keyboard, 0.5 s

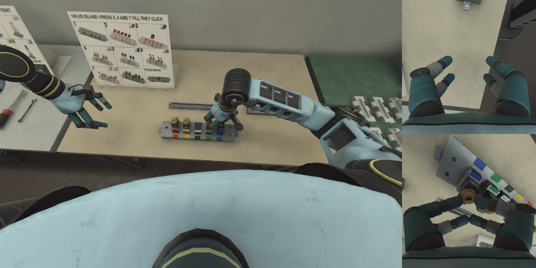R 72 481 270, -8 99 13, -85 0 -53, 16, tips 19 -16 108, 19 15 107, -19 8 108, -19 -7 108. L -350 408 245, 22 98 2, 7 0 -100, 58, tips 19 37 131, 19 -37 131, -19 -36 131, -19 37 131. Base. Camera 574, 0 92 40, 100 0 0

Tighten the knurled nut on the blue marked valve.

R> a9 r1 s13 q42 z11 thumb 0 -3 1 index 0 4 1 middle 0 12 1 ring 0 -12 1
